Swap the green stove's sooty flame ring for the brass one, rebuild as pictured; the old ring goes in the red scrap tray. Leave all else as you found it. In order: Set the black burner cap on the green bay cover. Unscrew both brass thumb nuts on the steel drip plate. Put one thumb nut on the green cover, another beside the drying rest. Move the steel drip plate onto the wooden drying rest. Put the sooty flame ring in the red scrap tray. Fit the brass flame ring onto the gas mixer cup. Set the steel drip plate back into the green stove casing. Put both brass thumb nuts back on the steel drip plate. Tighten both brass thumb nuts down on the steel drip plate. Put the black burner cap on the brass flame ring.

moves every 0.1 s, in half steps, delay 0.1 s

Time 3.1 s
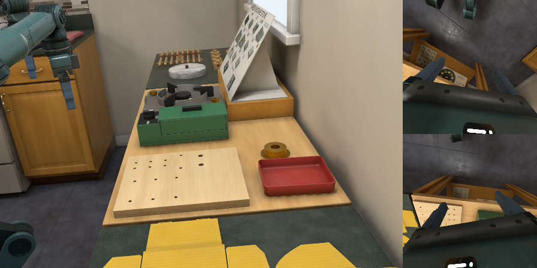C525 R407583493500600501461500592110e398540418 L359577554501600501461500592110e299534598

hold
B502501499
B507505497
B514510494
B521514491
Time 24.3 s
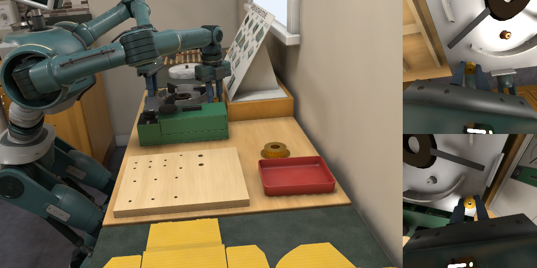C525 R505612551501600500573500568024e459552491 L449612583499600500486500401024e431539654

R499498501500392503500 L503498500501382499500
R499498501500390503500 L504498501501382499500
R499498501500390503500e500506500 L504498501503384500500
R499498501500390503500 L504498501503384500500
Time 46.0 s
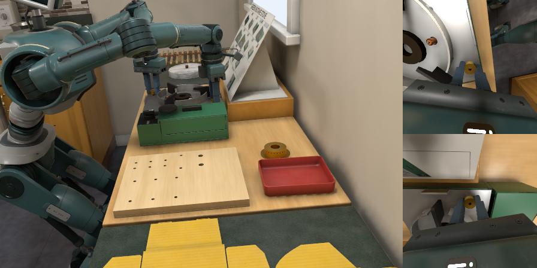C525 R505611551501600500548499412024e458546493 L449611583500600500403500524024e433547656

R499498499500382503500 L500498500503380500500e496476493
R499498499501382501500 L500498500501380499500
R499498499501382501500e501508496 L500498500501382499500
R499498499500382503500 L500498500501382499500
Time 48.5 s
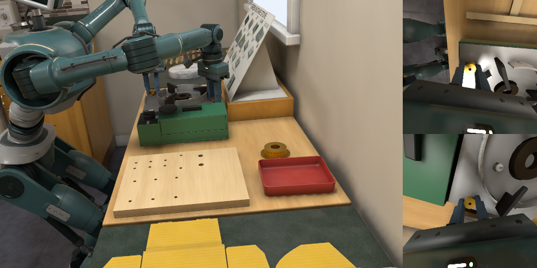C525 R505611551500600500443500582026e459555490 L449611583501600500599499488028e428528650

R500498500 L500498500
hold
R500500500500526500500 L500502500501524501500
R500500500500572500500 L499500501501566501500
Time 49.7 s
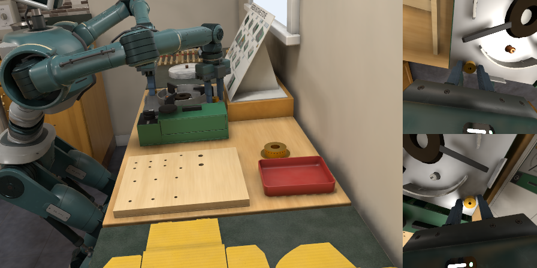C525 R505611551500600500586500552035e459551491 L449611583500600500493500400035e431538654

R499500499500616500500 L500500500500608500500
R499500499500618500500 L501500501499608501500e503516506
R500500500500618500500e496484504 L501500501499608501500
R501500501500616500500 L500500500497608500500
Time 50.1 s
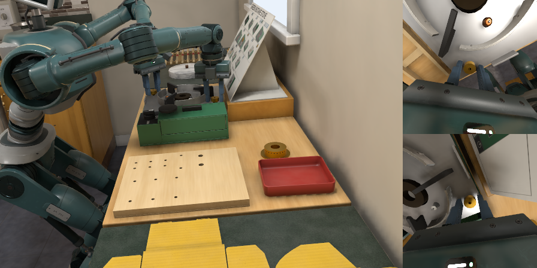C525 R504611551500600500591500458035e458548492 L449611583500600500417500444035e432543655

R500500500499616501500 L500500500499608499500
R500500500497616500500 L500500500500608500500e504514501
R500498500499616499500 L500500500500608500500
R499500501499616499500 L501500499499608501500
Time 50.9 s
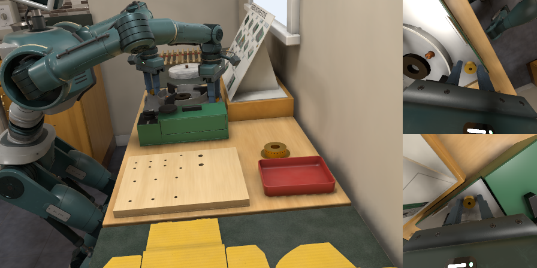C525 R504611551500600500444500417035e456542495 L449611583500600500447500585035e434550657

R500502500499616499500 L500500500499608501500
R500500500499616499500 L500500500500608500500
R500500500500592500500 L499500499500584500500
R500500500500546500500 L499500499500542500500
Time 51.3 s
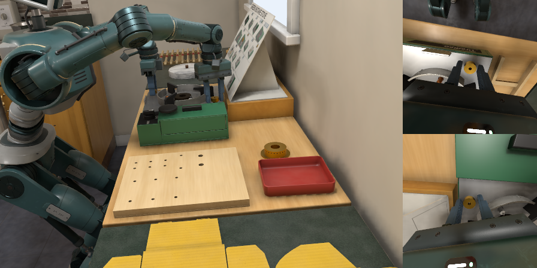C525 R505611551500600500403500475035e455539496 L449611583500600500512500599035e434553657

L500500500
R500500500
hold
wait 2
L500502500
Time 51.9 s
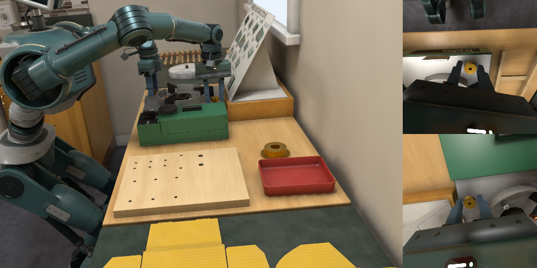C525 R505611551500600500401500487035e455538497 L449611583500600500522500598035e434554657

hold
hold
hold
R500500500500500500465 L500500500500500500465
hold
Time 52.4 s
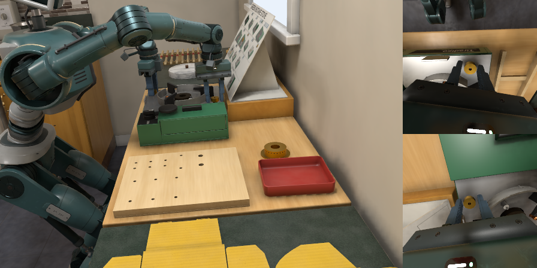C525 R505611551500600500401500486034e455538497 L449611583500600500522500598035e434554657

hold
hold
hold
hold
R499500499500474500500 L500500500500476500500
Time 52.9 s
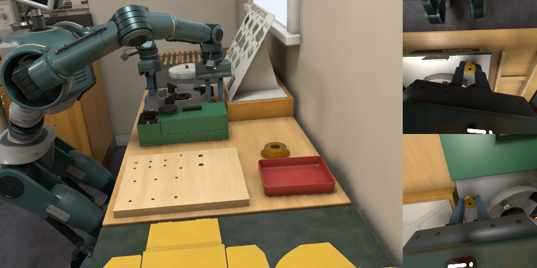C525 R505611551500600500401500486025e455538497 L449611583500600500522500598024e434554657

R499500499501428501500 L500500500500434500500e497486500
R499498499501394501500 L500500500500404500500
R499498499500384500500 L500500500500394500500
R499498499500382500500 L500498500501390499500
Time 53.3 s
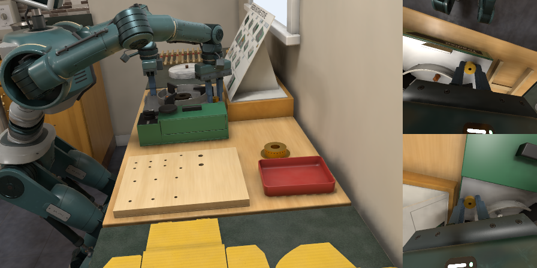C525 R505611551500600500417500445025e456540495 L449611583500600500481500598024e434552657

R499498499501382501500 L500498500501390499500e496482499
R499498499501382501500 L499498499501392499500
R499498499501380501500e503512494 L499498499501392499500
R499498499501380501500 L499498499501392499500
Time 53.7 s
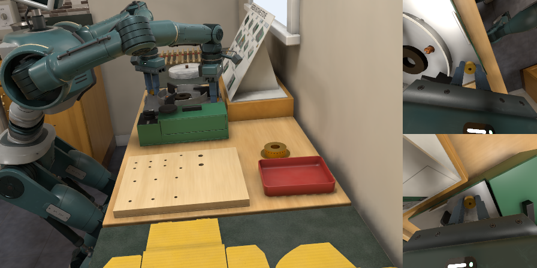C525 R505611551500600500499500400025e457545493 L449611583500600500411500546024e433548657

R499498499501382501500 L499498499500392500500e496480496
R499498499501382501500 L499498499500392500500
R499498499501384501500 L499498499501392499500
R499498499501384501500 L499498499503390500500
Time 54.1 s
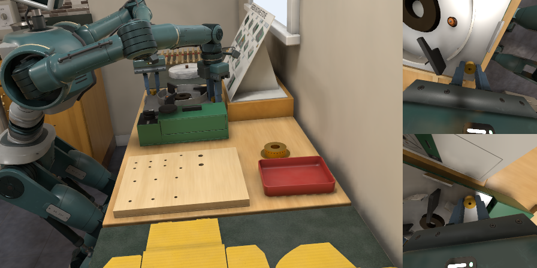C525 R505611551501600499576499435025e458548492 L449611583500600500405500468024e432544656

R499498499501382501500 L499498499501390501500e496478493
R500498500501382501500 L499498499501392499500
R500498500500382503500e500508497 L499498499501392499500
R500498500500382503500 L499498499500392500500
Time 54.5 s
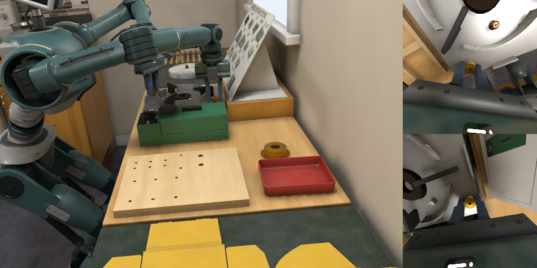C525 R505611551501600500599499516025e458550491 L449611583500600500458500409024e431540655

R500498500500382503500 L500498497501392501500
R501498499500384503500 L500498497503392500500e495474487
R501498499501384501500 L501498499503390500500
R500498500501382501500 L500498500503392500500
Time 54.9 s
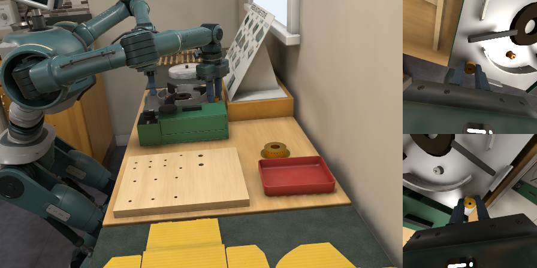C525 R505611551500600500552500586025e459553491 L449611583500600500536500407024e430536653

R500496500500382500500e501502501 L500498500501392499500
R500496500500382500500 L500498500501392501500
R500496500500382500500 L500498500501390501500e491468483
R500500500500408500500 L500498500503414500500
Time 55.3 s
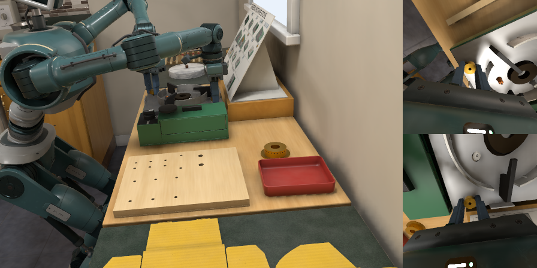C525 R505611551500600500467500595025e459554491 L449611583500600499592500461024e428530651

R500502500500456500500 L500498500501458501500
R500502500500488500500
L500500500
hold
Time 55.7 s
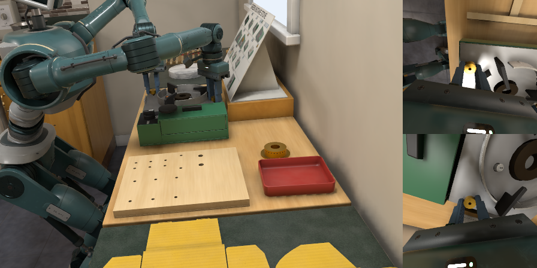C525 R505611551500600500440500580025e459555490 L449611583500600500599500489024e428529650

R500498500 L500498500
R500494500 L500496500
R500492500 L500494500
hold
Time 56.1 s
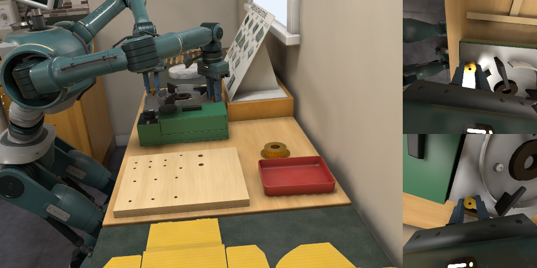C525 R505610551500600500440500580025e459554490 L449610583500600500599500488024e428528650

hold
hold
R500492500 L500484503500502500500
R500480500500502500500 L497472509500510500500
R500464494500510500500 L494470530500534500500
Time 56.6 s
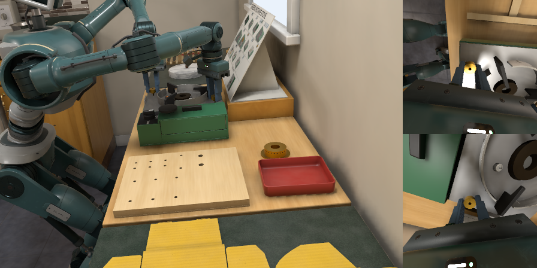C525 R505609551500600500440500580025e459553491 L449608583500600500599500487024e426528651

R498458487500520500500 L490476554500558500500
R499464475500536500500 L488486568500572500500
R499476466499550501500 L484496573500576500500
R500488459499558501500 L485500574500578500500
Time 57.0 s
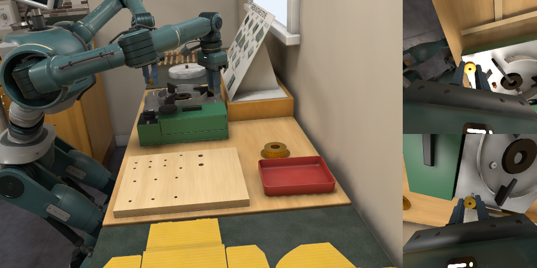C525 R504601547500600500458500591025e458550487 L447604595500600500584500446024e418533665

R499496460500560500500 L485500574500580500500
R499498460500558500500e489490465 L486502573500580500500e444534557
R499498460500558500500e489488471 L486508570500578500500
R499500460500560500500 L489530561500566500500
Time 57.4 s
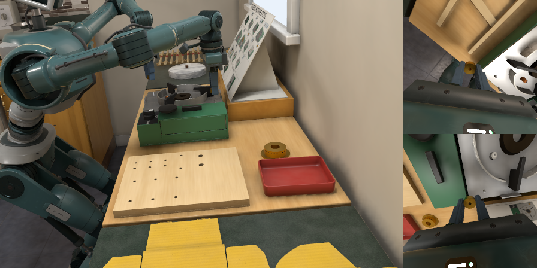C525 R504600538500600500500500600025e455548480 L444604611500600500541500409024e406541678

R499502460500560500500 L490558546500550500500
R499504460500560500500 L495576526501528501500
R498510462500558500500 L497578509
R498522468500548500500 L500568500500502500500
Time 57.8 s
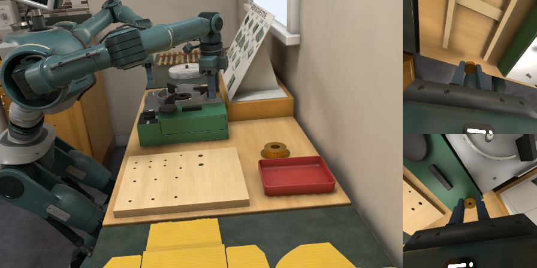C525 R504601530500600500544500590025e453548473 L442617619500600500511500401024e404550682

R498532476499534501500 L499554499
R501532487499520501500 L500540500e510506495
R501522496 L500528500e508502494
R500512500 Le504504498
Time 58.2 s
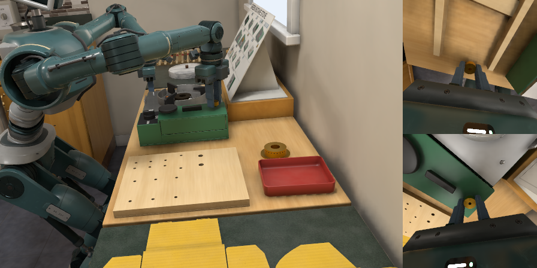C525 R504607526500600500563500578025e453550470 L442628619500600500511500401024e406552682

L500502500
L500502500
hold
R500504500500500500510 L500502500500500500512
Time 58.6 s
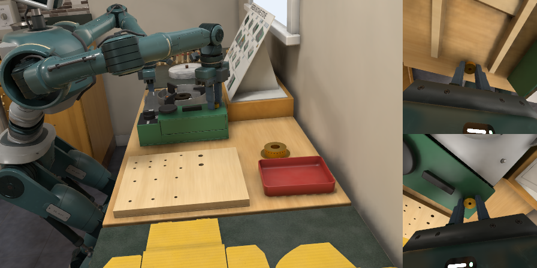C525 R504607526500600500563500578025e453550470 L442628619500600500511500401024e406553682

hold
L500502500
hold
R500498500 L500498500
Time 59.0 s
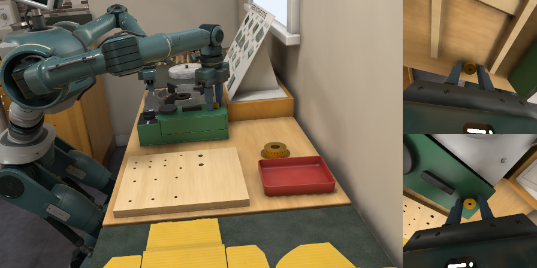C525 R504608526500600500563500578035e453550470 L442629619500600500511500401036e407553682

R500484500 L500484500
R496468502 L500464500
R483446509501506501500 L500434500
R467436518506514503500 L501410499
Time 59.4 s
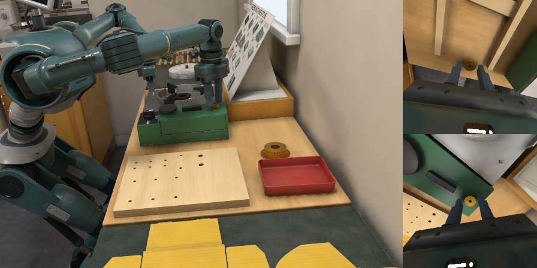C525 R503601526500600501564500577035e452548470 L442621619500600500511500401036e404550682

R434450532510526504500e481472482 L503392500e480458498
R408476545513538507500e478480471 L510386495499506499500e484454491
R394492551516544509500e479488469 L539404476496526496500
R391498554517546511500e481492471 L572432458493550493500
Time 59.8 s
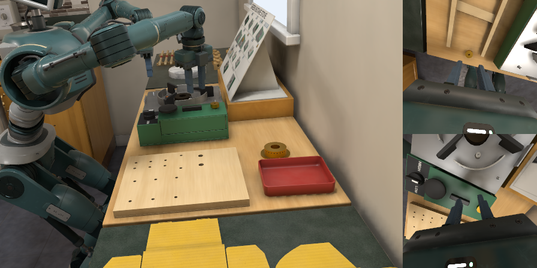C525 R485594535497599510581496558035e448543465 L446598617502600498503498400036e403541680

R393500555519546509500e482492475 L597466443491566489500
R391502557517544508500e484490482 L609490438488574486500
R393500555516544509500e487486488 L611502435487576485500
R394500554517544511500e490484496 L613504433487576485500
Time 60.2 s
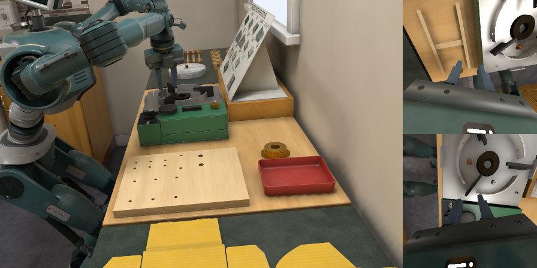C525 R462594547497597524596496528035e444541461 L467594604507599488452493412036e418540670

R407500549516540509500 L613502433487576485500
R422504542513534507500 L613502433487578485500
R451514531510520504500 L611502435485578483500
R476520519506508503500 L609502435485576483500
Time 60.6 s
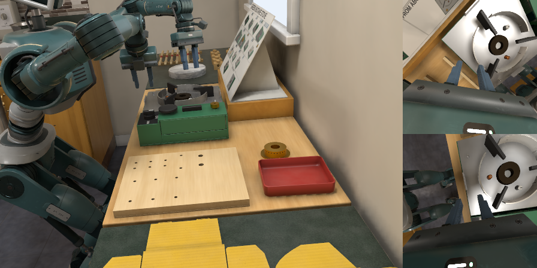C525 R446595556499594533600499504035e443537462 L491593590506597475412493454036e433546655

R495514509 L599504439488568486500
L583508447490558488500
R500502500 L554516463494538492500
L525524479497518494500
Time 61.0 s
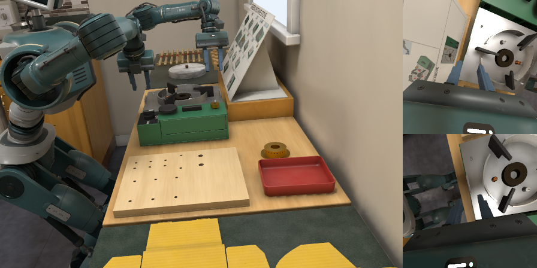C525 R445597557499594534600500504035e444538463 L508595578501594466400498494036e444553636

R500500500 L508518491
hold
R500500500500502500500
R500500500 L501500501
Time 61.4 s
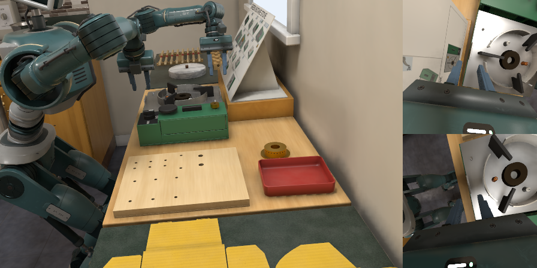C525 R445597557499594534600500503035e444538463 L509597577501594466400500496036e444554635

hold
hold
hold
R500514506500500500486 L500516494500500500486
R502532513 L498534490
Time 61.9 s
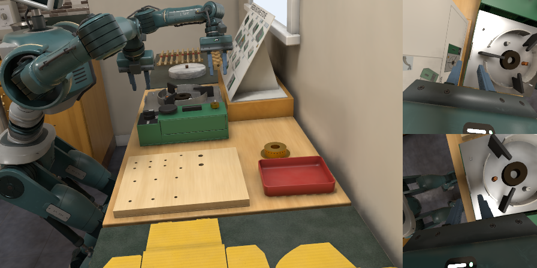C525 R445597557499594534600500503035e445538464 L509597577501594466400500496035e444554635

R499548518 L501552484
R499554521e519510529 L501558482
R499548518 L499550480
R502534513 L498536487
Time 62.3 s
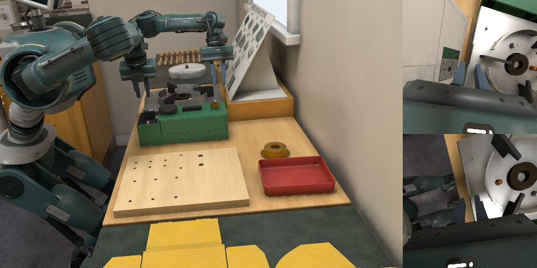C525 R445608561499594534600500503021e449540469 L509608574501594466400500496022e446560634

R500518506 L500518494
hold
hold
L500500500
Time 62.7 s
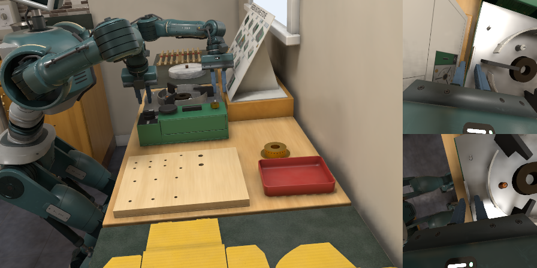C525 R445611562499594534600500503021e450541470 L509611572501594466400500496022e446561633

R500500500500500500478 L500500500500500500478
hold
hold
hold
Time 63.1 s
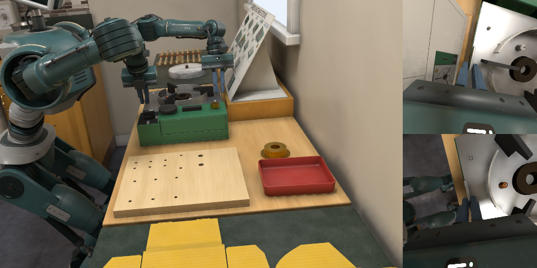C525 R445611562499594534600500503004e450541470 L509611572501594466400500496007e446561633

hold
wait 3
R500488500 L500488500
R500476500 L500476500
R500462500 L500460500
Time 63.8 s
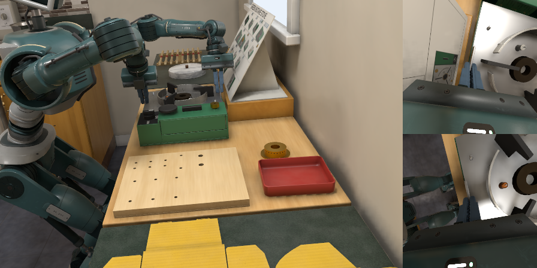C525 R445610562499594534600500503003e449541470 L509610572501594466400500496003e446560633

R500452503 L500450503
R499448516 L499444516
R495450531 L494448533
R492468558 L489466558500498500500
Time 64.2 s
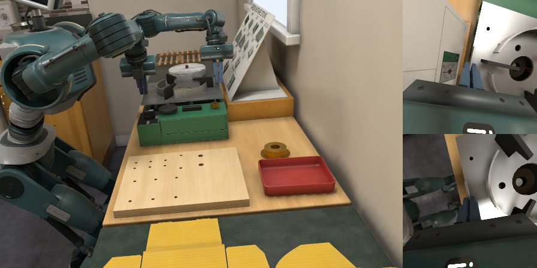C525 R445600565499594534600500503003e448536472 L509600574501594466400500496003e445555635

R489486578e516474582 L487486578e478488561
R490496587 L484496587e475494564
R490498587 L484498587e473498560
R490498587 L484498584
